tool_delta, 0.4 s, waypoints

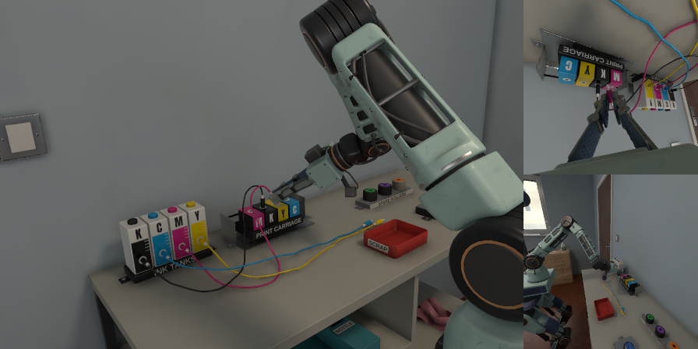R 20 364 983, -74 56 37, -30 22 -93, 10. Base. Camera 496, -2 30 95, 100 6 0

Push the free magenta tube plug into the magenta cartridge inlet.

R478501541521466530490
